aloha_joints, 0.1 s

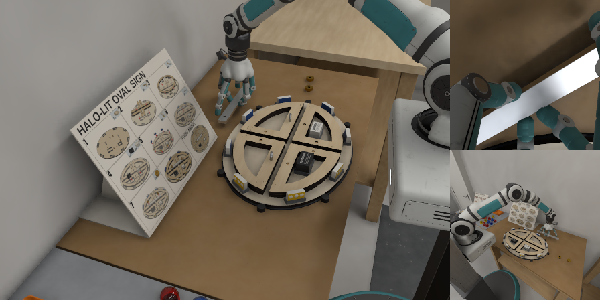R joints 36 60 70 0 50 150, 600 -387 29, 1 0 -100, -99 10 -1, 24, tips 0 -20 146, 91 -29 144, 11 17 145, -11 17 145, -89 -29 145. Torso joints 763. Base. Camera 292 849 786, 22 -77 -60, -96 -27 -1
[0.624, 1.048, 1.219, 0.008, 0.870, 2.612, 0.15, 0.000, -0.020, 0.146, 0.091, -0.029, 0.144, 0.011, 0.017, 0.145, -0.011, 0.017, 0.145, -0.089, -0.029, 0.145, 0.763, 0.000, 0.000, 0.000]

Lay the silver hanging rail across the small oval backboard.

[0.618, 0.914, 1.363, 0.008, 0.861, 2.618, 0.06, 0.000, -0.005, 0.137, 0.089, -0.029, 0.145, 0.005, 0.005, 0.139, -0.006, 0.005, 0.139, -0.090, -0.029, 0.144, 0.763, 0.000, 0.000, 0.000]
